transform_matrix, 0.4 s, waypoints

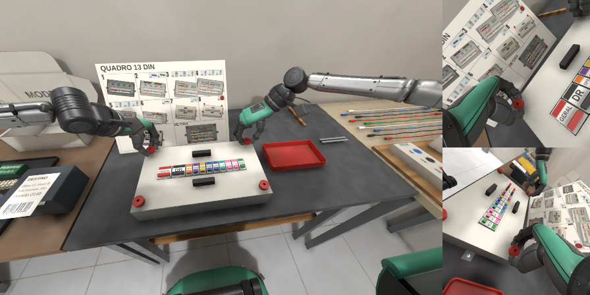R 498 -167 78, -1 0 -100, 11 99 0, 19, tips 15 30 124, 24 64 125, 6 63 125, -10 43 56, -22 42 51. L 498 154 80, -2 1 -100, -92 38 2, 19, tips 16 -29 124, 24 -63 126, 6 -63 125, -10 -43 56, -22 -41 51. Base. Head -9 38. Camera 144 -13 425, 69 -12 -72, -15 -99 2
right matrix: -0.994 0.112 -0.006 0.498 0.112 0.994 -0.002 -0.167 0.006 -0.002 -1.000 0.078; gripper: 0.019; thumb: 0.015 0.030 0.124; index: 0.024 0.064 0.125; middle: 0.006 0.063 0.125; ring: -0.010 0.043 0.056; little: -0.022 0.042 0.051
left matrix: -0.382 -0.924 -0.016 0.498 -0.924 0.382 0.011 0.154 -0.003 0.019 -1.000 0.080; gripper: 0.019; thumb: 0.016 -0.029 0.124; index: 0.024 -0.063 0.126; middle: 0.006 -0.063 0.125; ring: -0.010 -0.043 0.056; little: -0.022 -0.041 0.051
base: 0.000 0.000 0.000
head: -0.155 0.665

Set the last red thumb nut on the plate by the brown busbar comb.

right matrix: -0.730 0.684 0.000 0.499 0.684 0.730 0.007 -0.167 0.005 0.005 -1.000 0.079; gripper: 0.004; thumb: 0.016 0.045 0.120; index: 0.022 0.056 0.123; middle: 0.006 0.057 0.122; little: -0.021 0.041 0.051
left matrix: -0.849 -0.529 -0.007 0.497 -0.529 0.849 0.001 0.153 0.005 0.004 -1.000 0.078; gripper: 0.003; thumb: 0.017 -0.045 0.119; index: 0.022 -0.052 0.122; middle: 0.006 -0.056 0.122; ring: -0.011 -0.043 0.056; little: -0.021 -0.041 0.051
head: -0.154 0.664
